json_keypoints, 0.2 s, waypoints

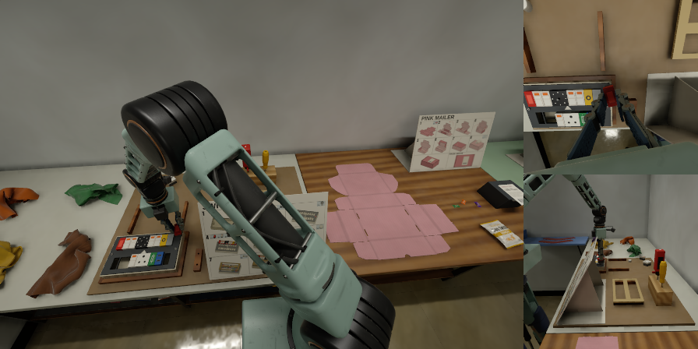R 381 415 127, 0 0 -100, 24 -97 0, 21. Base. Camera 0 129 780, 69 -5 -73, -8 -100 0
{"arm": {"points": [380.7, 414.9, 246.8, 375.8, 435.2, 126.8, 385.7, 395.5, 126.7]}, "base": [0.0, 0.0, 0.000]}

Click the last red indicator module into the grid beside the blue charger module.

{"arm": {"points": [329.4, 435.8, 248.4, 327.5, 452.4, 128.4, 330.9, 420.2, 128.3]}, "base": [-0.1, 0.0, 0.000]}
